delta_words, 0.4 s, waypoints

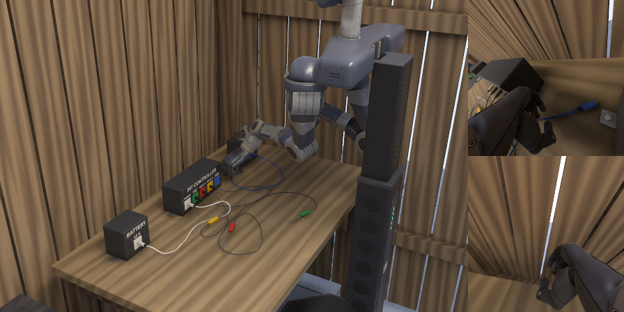R 284 915 2143, -35 88 31, 65 0 76, 11, tips 17 29 106, 17 66 108, 7 43 74, -10 40 66, -21 39 59. L -19 1035 1919, -4 99 10, 94 0 35, 11, tips 18 -29 106, 17 -65 108, 6 -43 74, -10 -40 66, -22 -39 60. Base. Camera 1048, 0 44 90, 100 1 0

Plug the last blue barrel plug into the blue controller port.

R right 0 tipaway 0 open 1i500500500m500500500r500500500l500500499 L left 6 up 34 away 32 tipaway 11 cw 5 tipleft 3 open 1t500500500i500500500m500500500r500500500l501500500 B500500500
